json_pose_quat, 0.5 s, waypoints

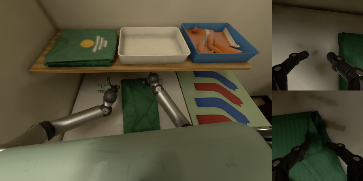R 593 -170 808, 49 -6 -87, -9 -100 2, 31, tips 0 -25 145, 23 103 129, 0 24 147, -23 103 129. L 563 140 849, 76 11 -64, 8 -99 -8, 34, tips 0 27 145, 23 -103 129, 0 -25 146, -23 -102 129. Base. Head -6 59. Camera 122 -7 1486, 51 -6 -86, -11 -99 0
{"right": {"position": [0.593, -0.170, 0.808], "rotation": [0.022, 0.967, -0.041, 0.252], "gripper": 0.031, "thumb": [0.000, -0.025, 0.145], "index": [0.023, 0.103, 0.129], "middle": [0.000, 0.024, 0.147], "ring": [-0.023, 0.103, 0.129]}, "left": {"position": [0.563, 0.140, 0.849], "rotation": [0.053, -0.906, -0.017, -0.419], "gripper": 0.034, "thumb": [0.000, 0.027, 0.145], "index": [0.023, -0.103, 0.129], "middle": [0.000, -0.025, 0.146], "ring": [-0.023, -0.102, 0.129]}, "base": [0.000, 0.000, 0.000], "head": [-0.110, 1.026]}

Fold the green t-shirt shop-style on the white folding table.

{"right": {"position": [0.595, -0.168, 0.775], "rotation": [0.011, 0.970, -0.043, 0.239], "gripper": 0.032, "thumb": [0.000, -0.026, 0.145]}, "left": {"position": [0.563, 0.139, 0.850], "ring": [-0.023, -0.103, 0.129]}}
